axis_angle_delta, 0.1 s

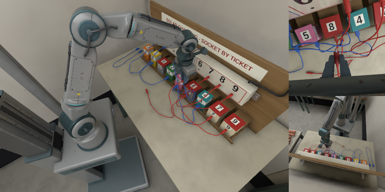R 583 94 207, 9 1 -100, 13 -99 1, 11. Base. Camera 314 -368 784, 7 60 -80, 96 -25 -10

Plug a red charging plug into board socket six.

position: 4.1 2.8 -0.5; rotation: 0.02 -0.05 1.00 8.0; gripper: 0.0
base: 0.0 0.0 0.0
